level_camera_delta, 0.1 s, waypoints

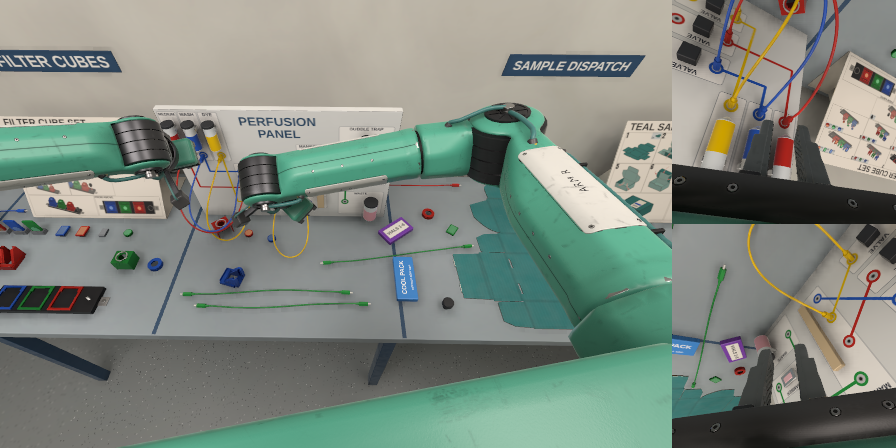R -75 524 479, 22 83 52, -69 -24 68, 22. L -345 456 532, -20 74 65, -95 2 -31, 22. Base. Camera 759, 0 78 63, 100 0 0

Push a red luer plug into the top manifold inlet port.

R520500490497514498500 L500470480498482499500 B500499500
